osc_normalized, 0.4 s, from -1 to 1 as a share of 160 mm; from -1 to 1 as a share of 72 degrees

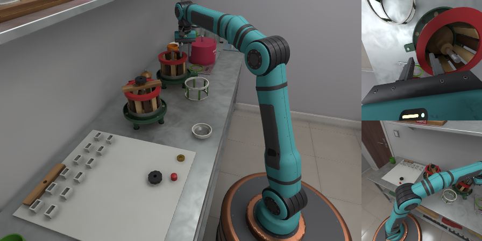R 278 -767 1001, 0 0 -100, 97 -22 0, 39. Base. Camera 600 414 1499, -18 -76 -62, -97 25 -2

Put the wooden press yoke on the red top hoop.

[0.323, 0.250, 0.194, -0.001, -0.008, -0.017, 0.29, 0.000, 0.000, 0.000]
